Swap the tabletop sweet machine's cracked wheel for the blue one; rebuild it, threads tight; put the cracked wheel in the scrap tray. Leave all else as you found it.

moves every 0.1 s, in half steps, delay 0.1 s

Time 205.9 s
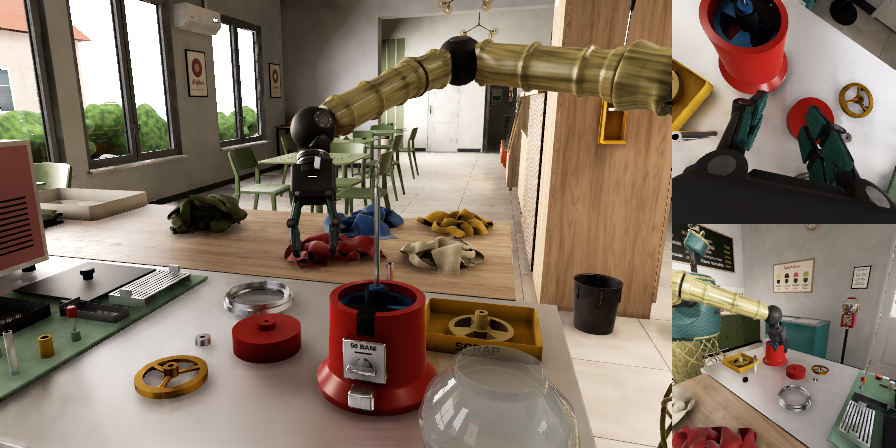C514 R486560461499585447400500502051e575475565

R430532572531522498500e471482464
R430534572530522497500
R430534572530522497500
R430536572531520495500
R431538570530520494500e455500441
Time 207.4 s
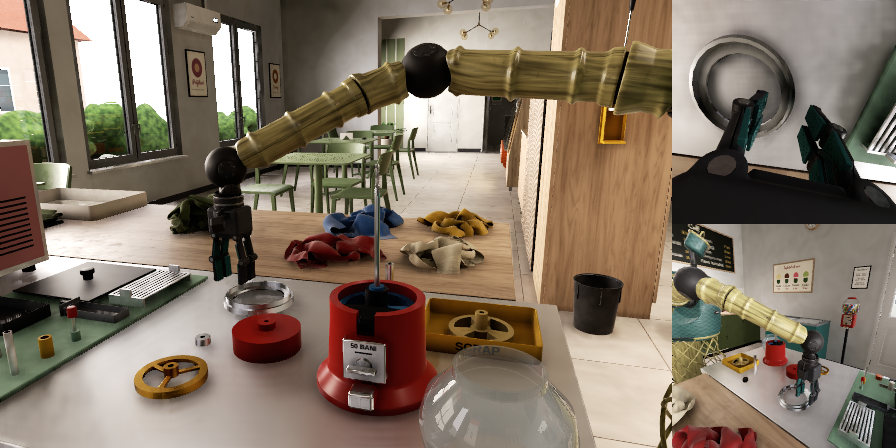C514 R441588508501600499409501542051e549483531

hold
hold
R501510499500500500492
R500522497
R500530497
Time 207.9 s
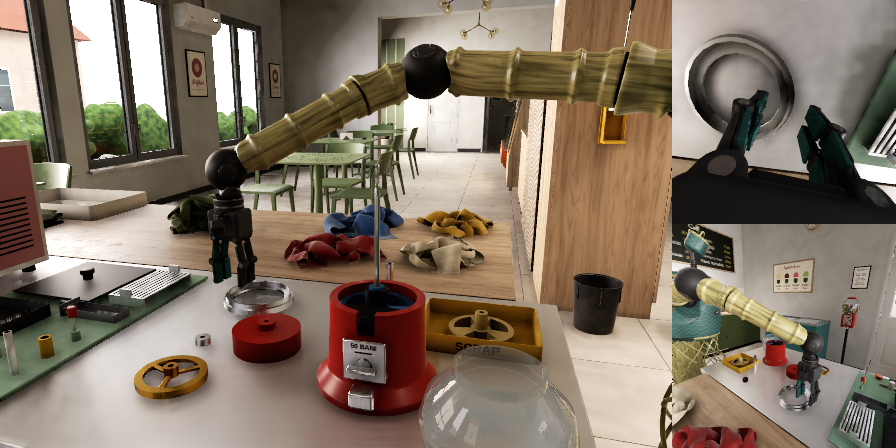C514 R441590508500600500409500542047e549484530

R499528499
R501522499
R501512499
hold
hold
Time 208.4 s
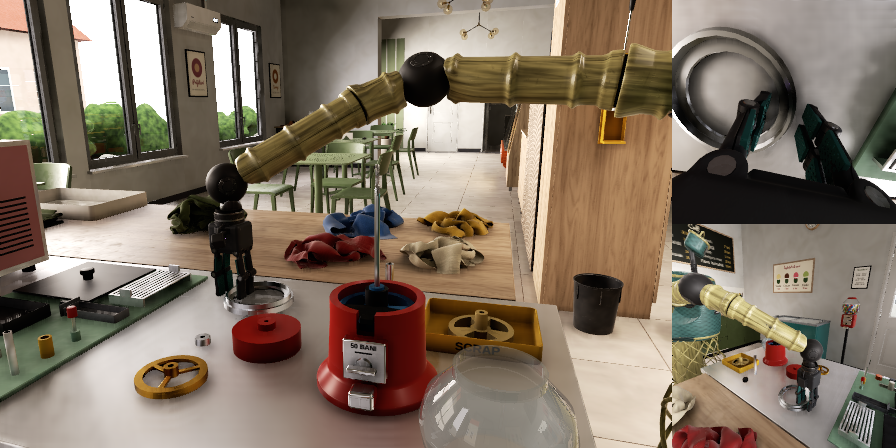C514 R441597507500600500409500542043e548487529

hold
R501500499501500501468
hold
R500498497500500500500
hold
hold
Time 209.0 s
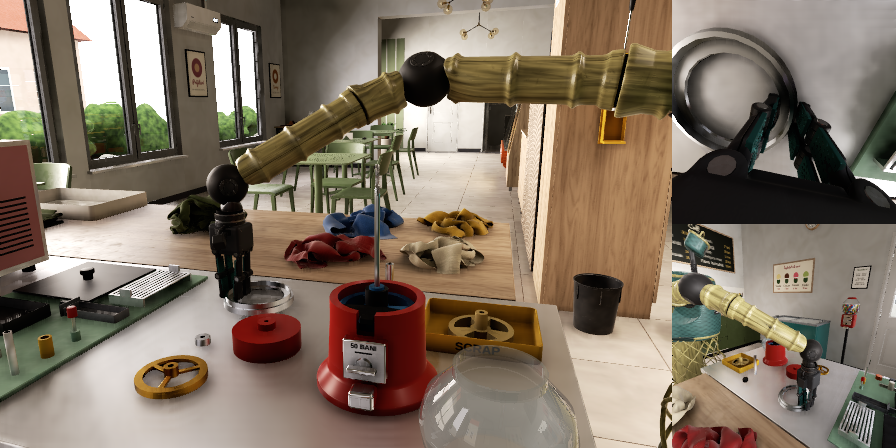C514 R441597507500600500409500542024e548487529

hold
R501490499
R501476499
R501452499e507480513
R501424499
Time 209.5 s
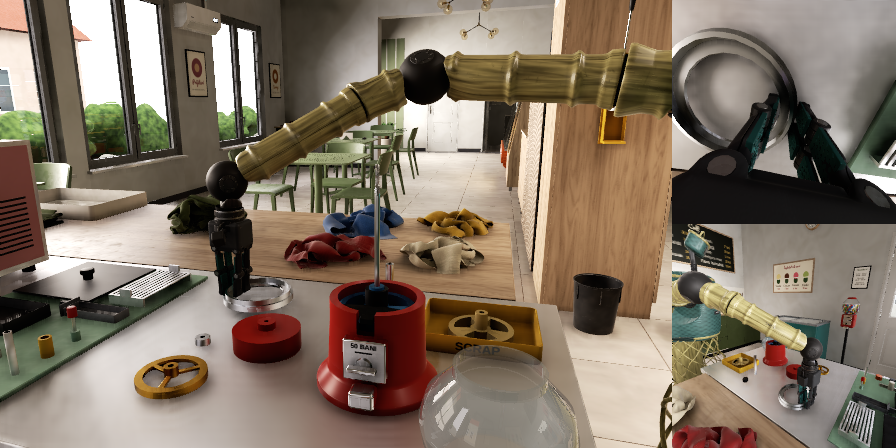C514 R441594507500600500409500542024e548486529

R504404499500502500500
R507392493501504499500
R510388488500506497500e518442513
R512388483500508497500e522444515
R518392481499510499500e521442513
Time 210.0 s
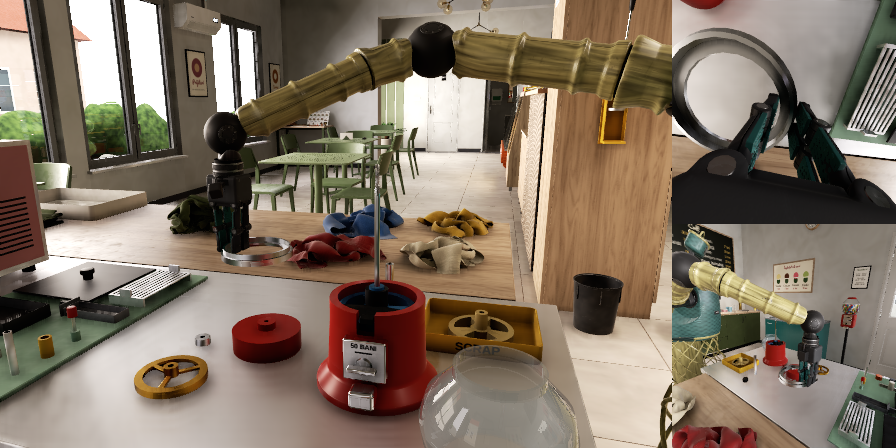C514 R442568506500600500411500545024e552472534

R522392477499512499500e522440512
R528394468501514499500e522442509
R532396461501516499500
R538404456500516497500
R544410450500514497500
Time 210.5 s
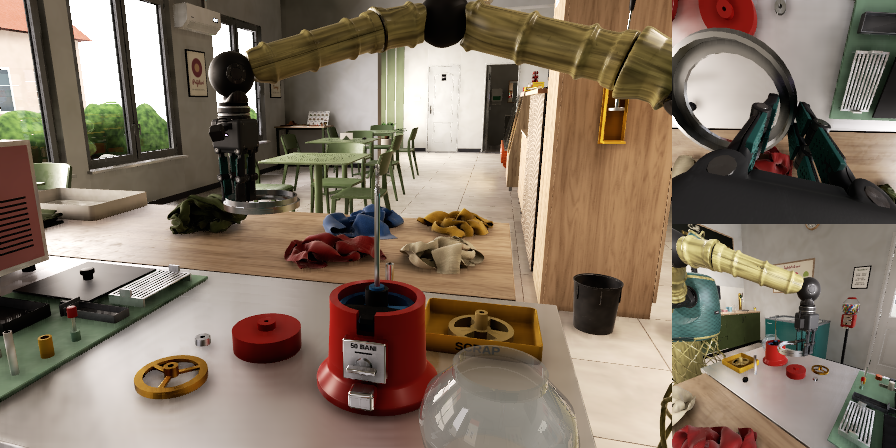C514 R449540498499600500417499556024e559455537

R550414442499514499500e527446505
R556422437499514499500e527452505
R559430434500514497500e525454501
R561438428500516497500e524454496
R564448423500516497500e523454495
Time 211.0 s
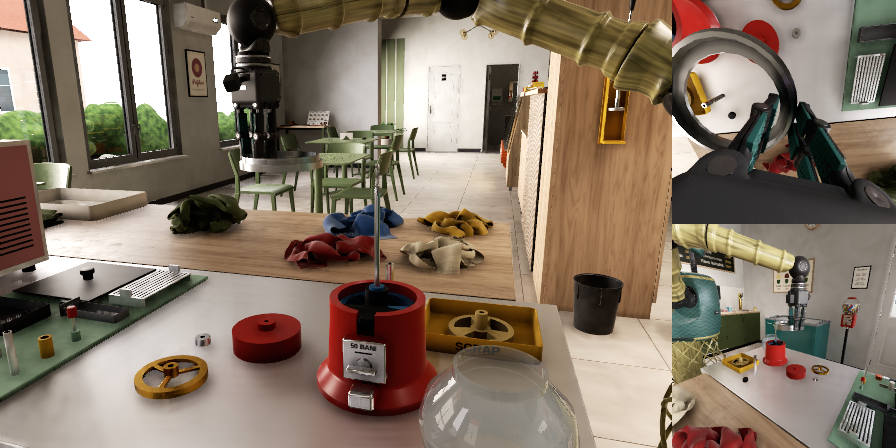C514 R463519482499600500425499567024e567441539

R569456421499514499500e520458492
R572462419499514499500e520458489
R573468417500514497500e516462485
R573474417500514497500e513464482
R572482416499516499500e512464478
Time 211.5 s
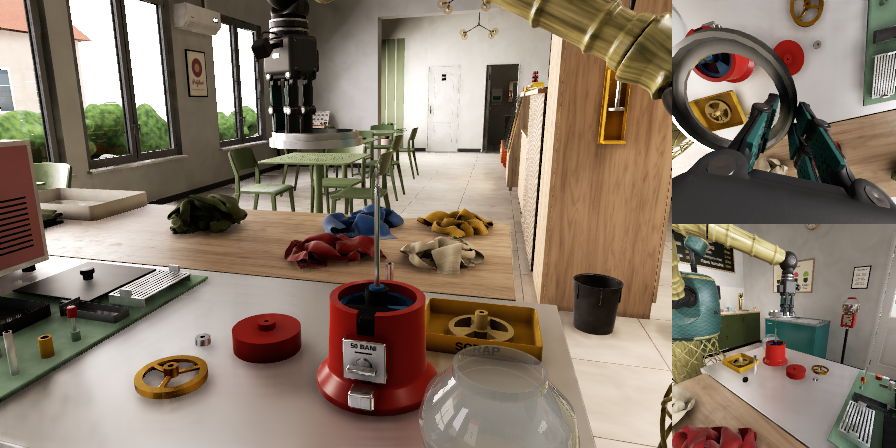C514 R482509461499600501435499576024e573429537

R572498416499516499500e508468476
R570518420499514499500e501476472
R564546428499514499500e492488471
R550572442499514499500e482502473
R538592456499514499500e474512472
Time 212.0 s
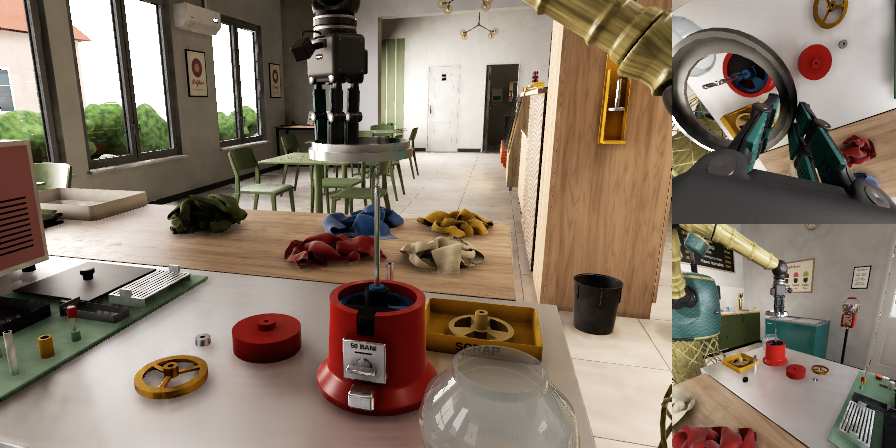C514 R500514441499600501447499585024e574421530

R526604470499514499500e468522475
R519606479499512499500e467528476
R515610486499508499500e465532478
R510606490497506500500e464536479
R506600492499504501500e465538481
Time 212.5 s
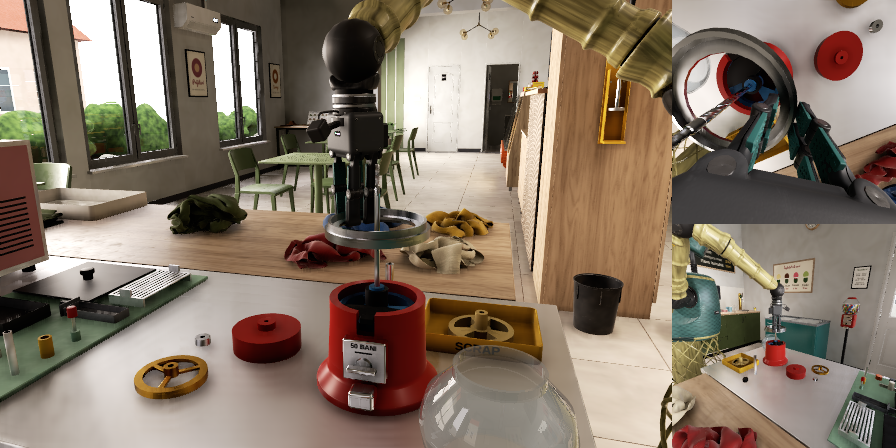C514 R506542434500600501456500590024e566426522

R503584497
R501560499
R501536499
R503520500
R501508499
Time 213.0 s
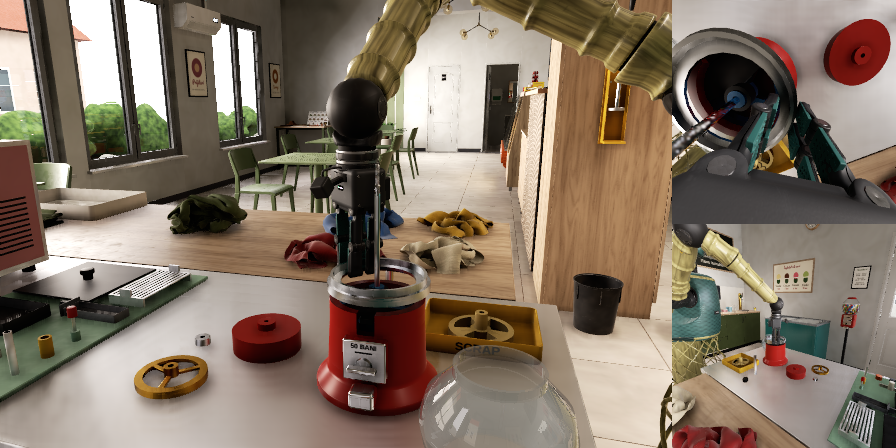C514 R506559434500600501457499590024e559433518

hold
R500500500
hold
hold
R501498499499500499500
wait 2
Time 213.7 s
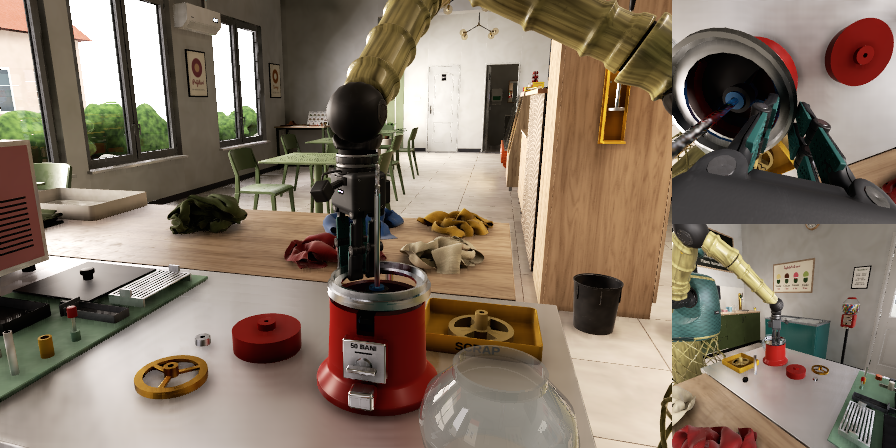C514 R506560434500600500457500590024e559434517

hold
R497500497
R496502496
R497506497
R499510499
R500510500
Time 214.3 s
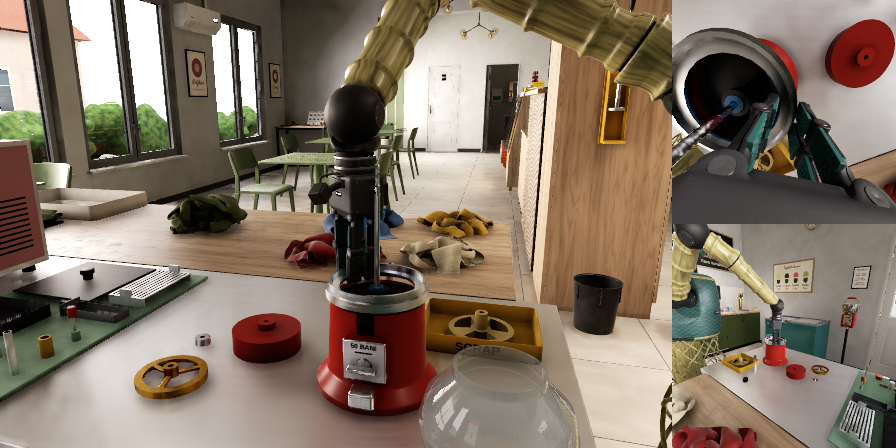C514 R505561433500600500457500590024e558435517

R501508499
R501508499
R501508499e497508503
R501508499e497508503
R500508500e497506500
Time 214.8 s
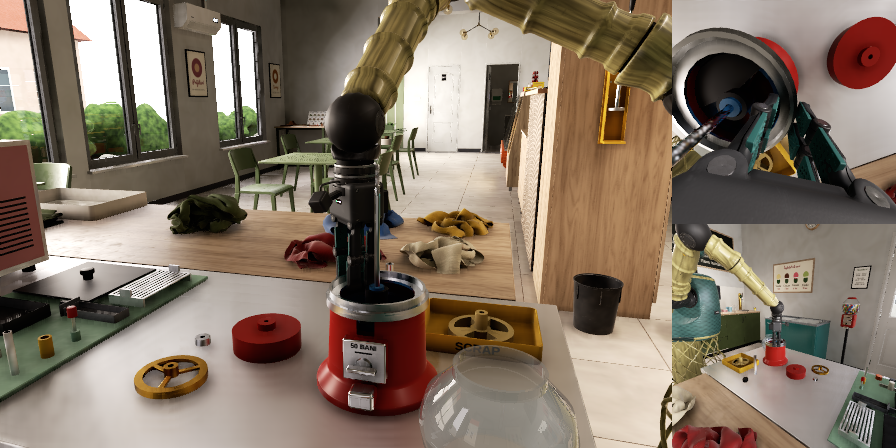C514 R506564433500600500457500590024e557436516

R500498500
hold
hold
hold
hold
hold
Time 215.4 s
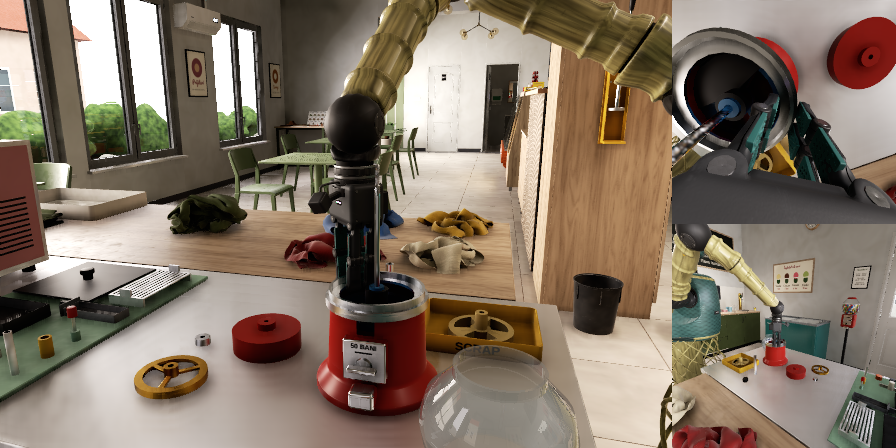C514 R505564433500600500457500590024e557436516

R501498499500502500520
R501500499
R500500500500500500500
R500498500
R500488500
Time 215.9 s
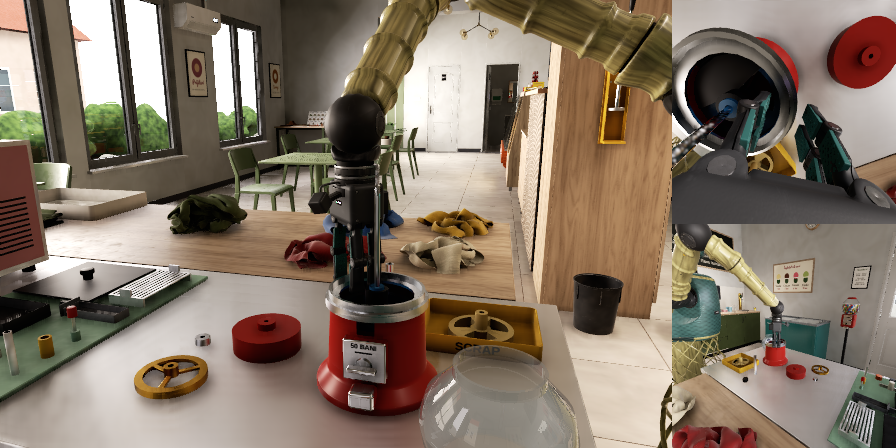C514 R505564433500600500457500590044e557436516

R501476499
R501464499
R503458503e515484516
R509466519
R517478536500502500500
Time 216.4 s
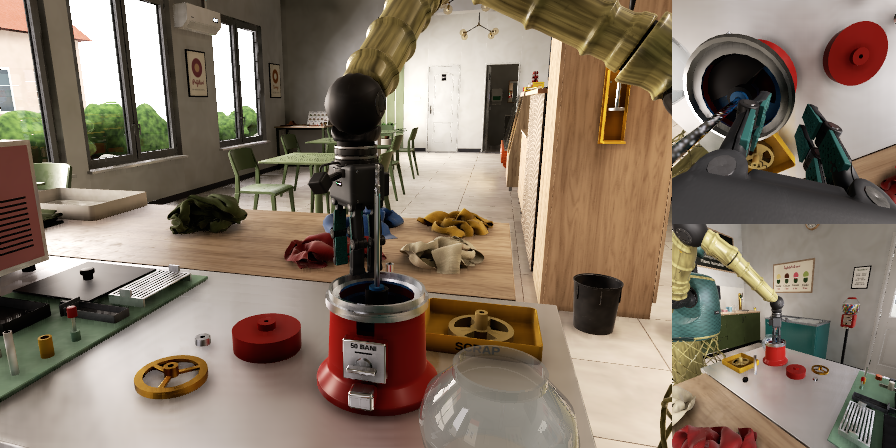C514 R506556434500600500457500590044e560433518

R527490560500506500500
R535494577500510500500e542494571
R541500587500512500500e547498579
R541506590500514500500e550500576
R540512589501514499500e549504572
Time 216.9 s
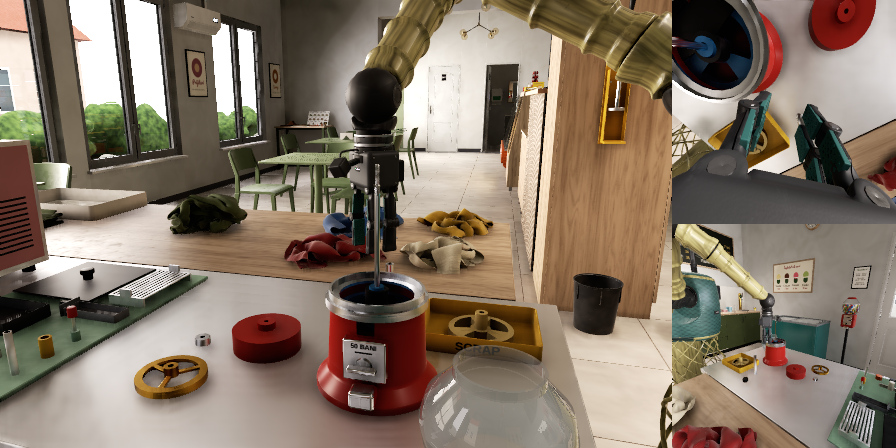C514 R514554453499600499464500593044e570430534

R539518585501512499500e546510566
R532528569501510499500e532514552
R525536550501506499500e517518536
R512536527501504499500
R505530509
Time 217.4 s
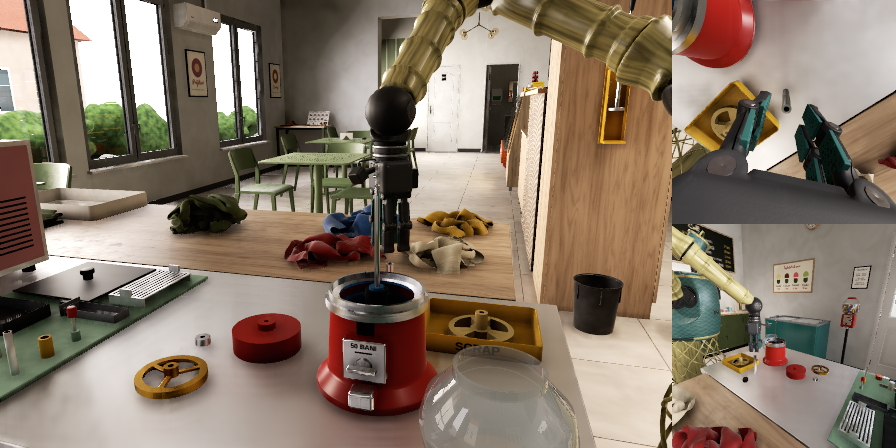C514 R523561472500600499473501596044e580433550

R501518501
R501510499
hold
hold
hold
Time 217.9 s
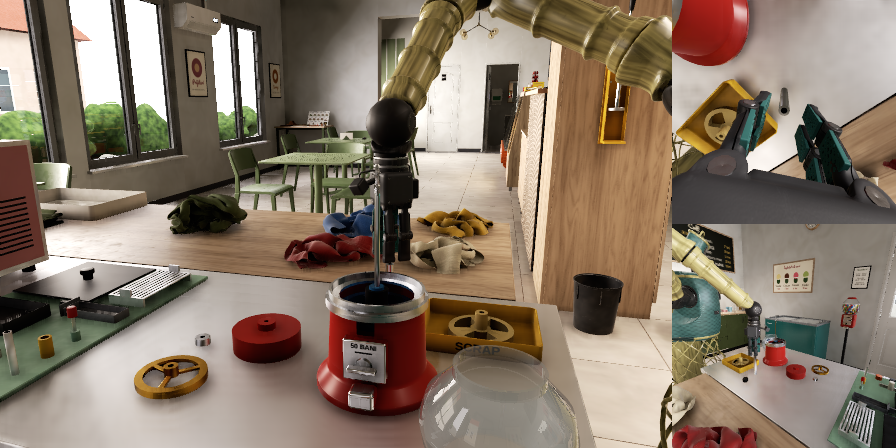C514 R523565472500600500474500596044e579435550

R499508499
R499518499
R499530499e486514494
R499536499e483518494
R501534499e485514492
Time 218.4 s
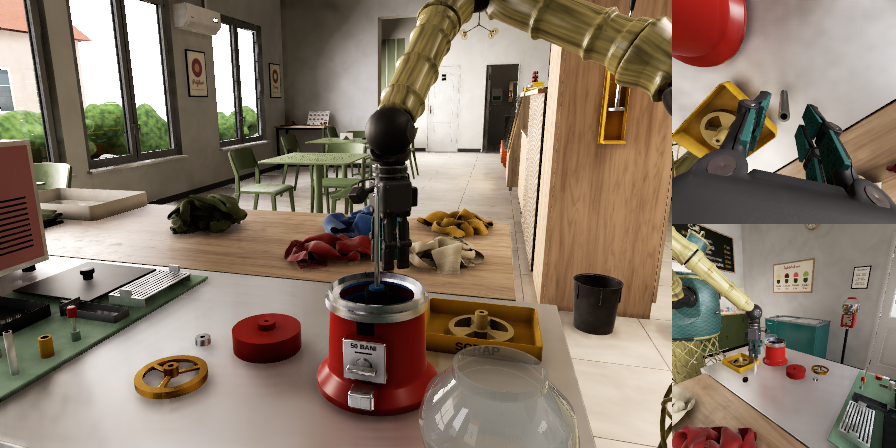C514 R523570472500600500473500596044e577436549

R501524499e489508494
R501514499e493506498
R500508500
hold
hold
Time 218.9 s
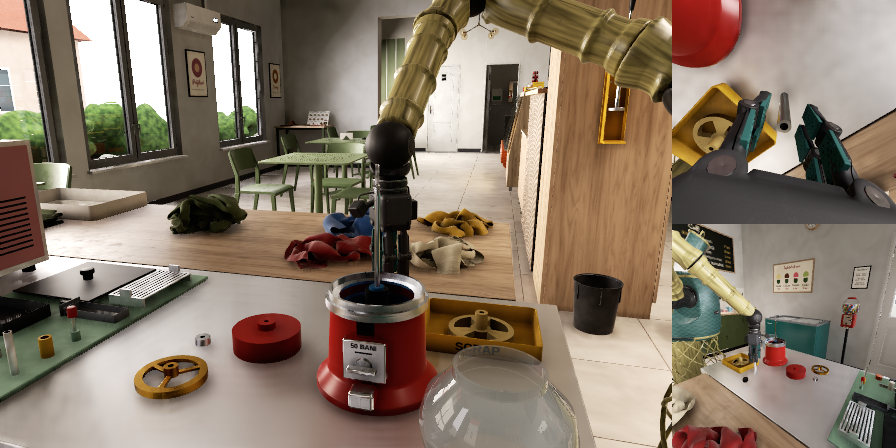C514 R523576472500600500473500596044e574439547

hold
R501498499500500500460
R501498499500500500460
R500500500500500500460
R500500500500500500470
hold
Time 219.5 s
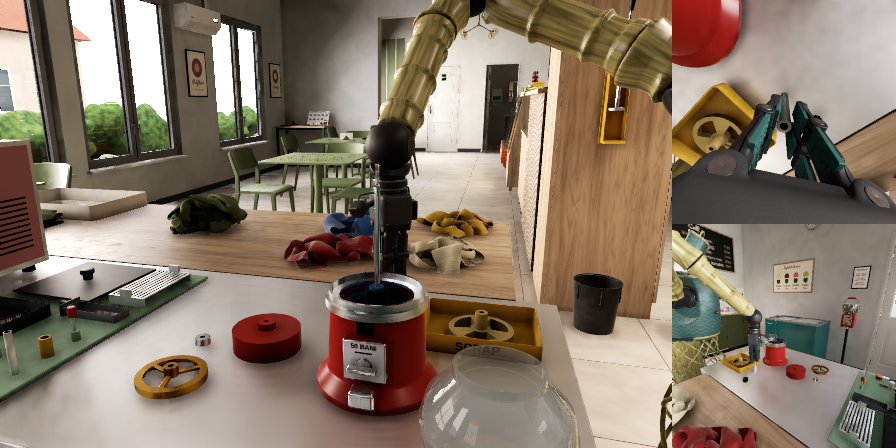C514 R523575472500600500473500596010e574439547

hold
R501498499
R501486499
R499470499
R500442497e526478513
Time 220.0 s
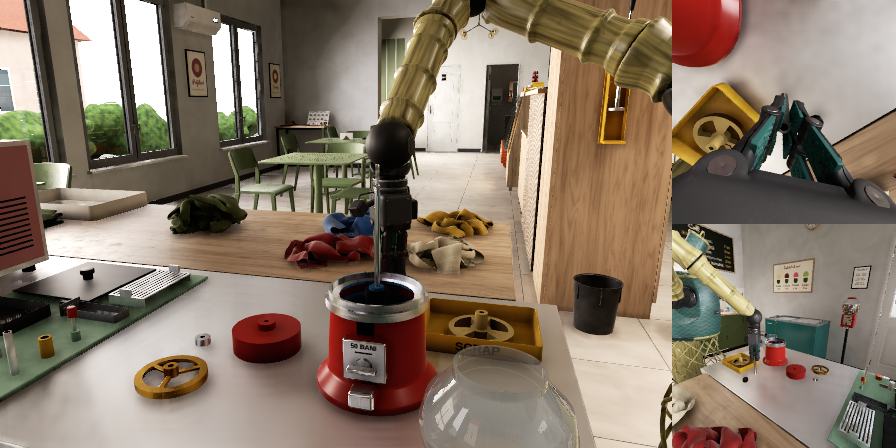C514 R523575472500600500473500596009e574439548

R502418496e538470519
R500400494e542464518
R499394487e541462511
R498394480e535462502
R496394476e528462495
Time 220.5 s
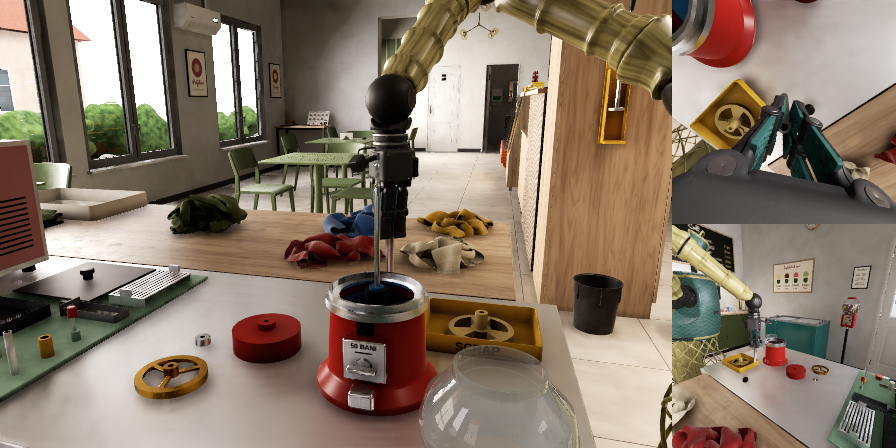C514 R522552471500600499473501596009e584430552

R494396467e522460488
R493398463e516460479
R490402454e511460473
R490404446e504462466
R488410440e500462456
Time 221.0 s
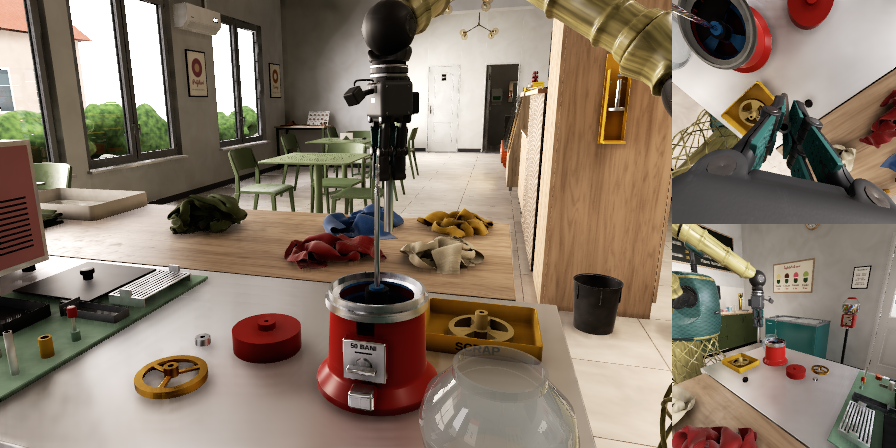C514 R521525462500600500474500596009e590420548

R488414435e496462452
R487418427e490464446
R485422423e488464440
R484428422e486468436
R484432419e486470433
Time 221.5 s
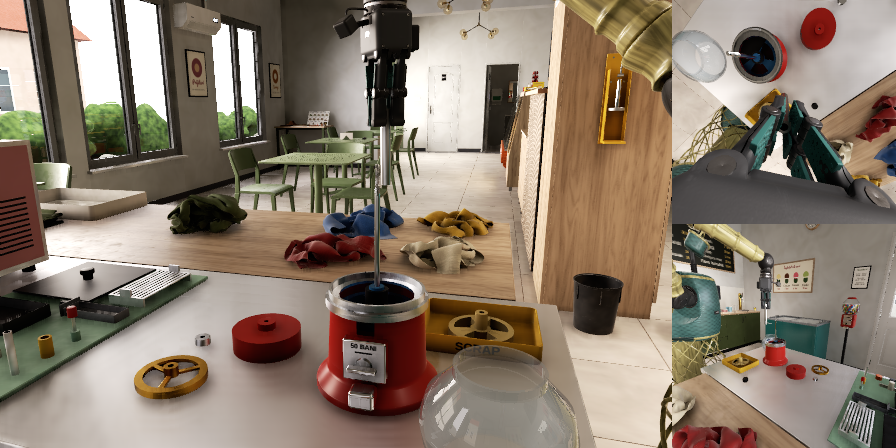C514 R517501444500600500474500596009e589409534

R485436418e485472432
R485444420e484476433
R488464432e483486444
R490486449e484494457
R494510470e488500476
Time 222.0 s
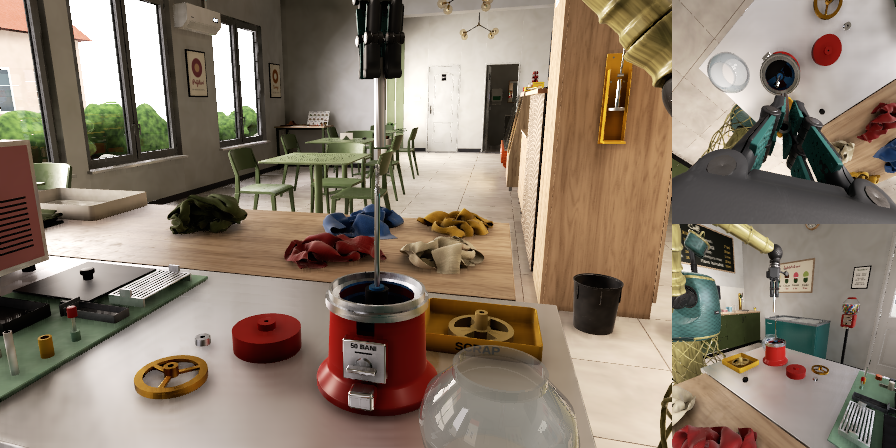C514 R513486423501600500474500596009e585403516

R497524489e489506491
R500522500e493506501
R501512501e497504503
R501504499501500501500e499502501
R501502499e499500499
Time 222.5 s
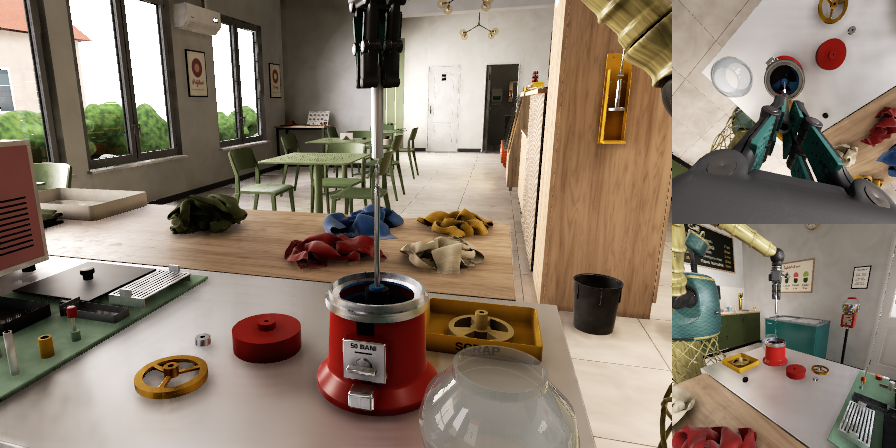C514 R512490419500600500474501596009e582403513

Re500498500
hold
hold
hold
hold
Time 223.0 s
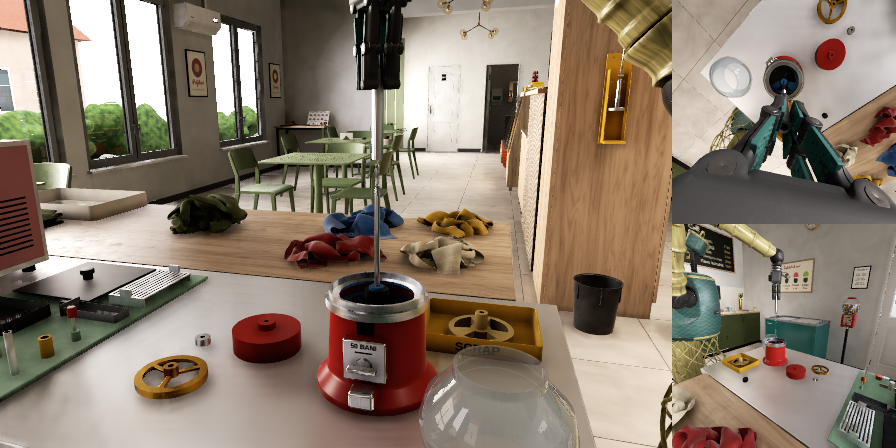C514 R513490419500600500473500596009e582403513

hold
R500502500
R499506501
R500508500
R501510499
R501510499
R500510500
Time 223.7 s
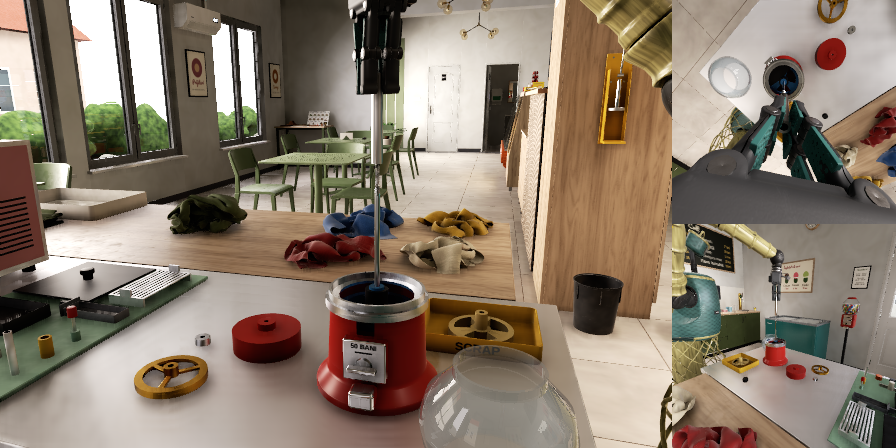C514 R512492420500600500473500596009e581404513

R500510500
R500510500
R501510499
R501510499
R499510499
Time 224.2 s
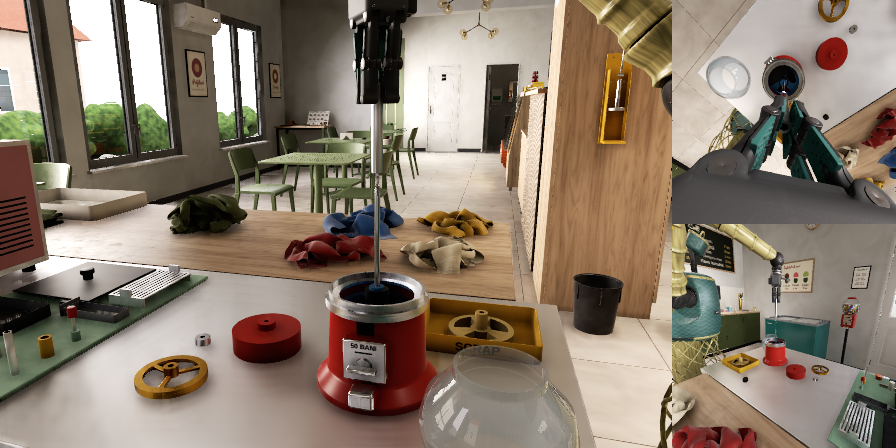C514 R512495420500600500473500596009e581404513

R499510499
R500510500
R501510499
R501508499
R501510499
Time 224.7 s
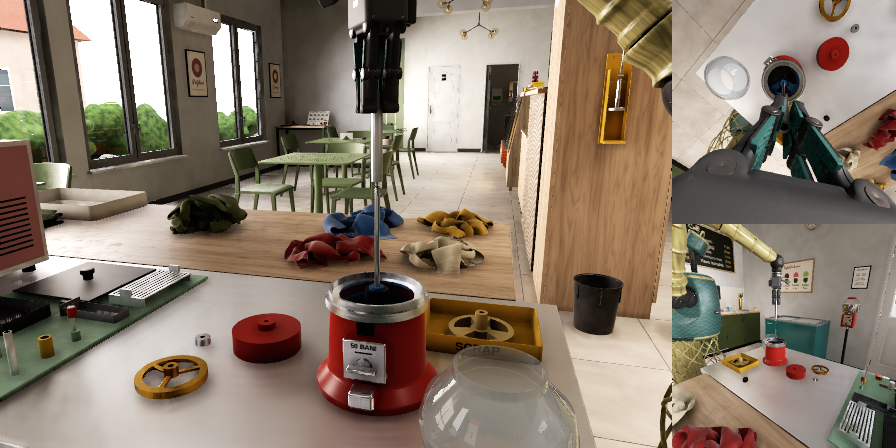C514 R512498419500600500473500596009e580405512

R501510501
R501510501
R500510500
R500510500
R500510500e494508503
